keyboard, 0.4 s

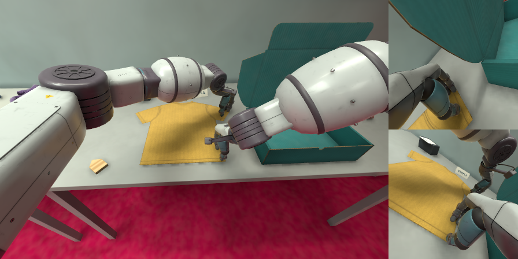R 107 470 393, 0 100 0, -6 0 100, 34, tips 21 31 153, 30 85 154, 6 85 154. L 163 470 672, 0 100 1, -61 1 -80, 34, tips 21 -31 153, 30 -85 155, 6 -86 154. Base. Head -5 42. Camera 491, 0 67 74, 100 0 0

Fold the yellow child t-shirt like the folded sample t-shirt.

R> s1 x18 thumb 1 15 -4 index -1 -10 -2 middle 1 -4 -2 L> x14 thumb 1 -11 -2 index 0 6 -1 middle 0 4 -1
